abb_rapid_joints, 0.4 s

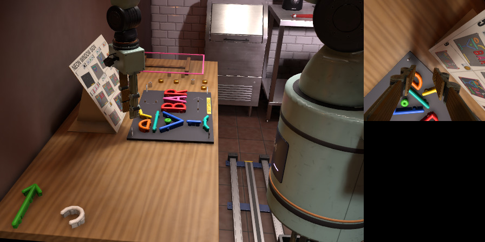R joints 34 55 114 -4 11 -68, 606 -389 96, 0 -2 -100, 63 -78 1, 48. Torso joints 319. Base. Camera 336 771 694, 6 -87 -48, -100 -8 2
MoveAbsJ [33.6,54.6,113.9,-4.5,11.1,-68.2], vmax, fine, tool0;
g_MoveTo 48.1;
Set_torso [318.9];
Set_base [0.0,0.0,0.0];

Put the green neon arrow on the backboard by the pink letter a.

MoveAbsJ [24.1,54.4,115.6,-0.1,9.8,-76.1], vmax, fine, tool0;
g_MoveTo 45.7;
Set_base [0.0,0.1,0.0];
